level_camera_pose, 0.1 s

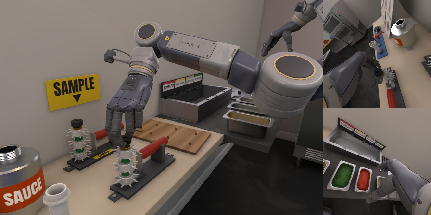R 504 35 921, 0 100 0, -61 0 79, 96, tips 15 -12 123, 21 106 124, 4 106 125, -13 107 122, -28 104 102. L -80 202 415, 0 100 -1, 36 0 93, 25, tips 15 -26 124, 24 -66 126, 7 -67 126, -10 -40 66, -21 -38 59. Base. Camera 1133, 1 30 95, 100 -2 0
R626509480500600500439500579096t500500500i500500500m500500500r500500500l500500500 L480550354500600499536500593025t500500500i500500500m500500500r500500500l500500500 B500500500

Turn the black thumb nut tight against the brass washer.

L480550354500600500544500590024t500501500i500501500m500502499
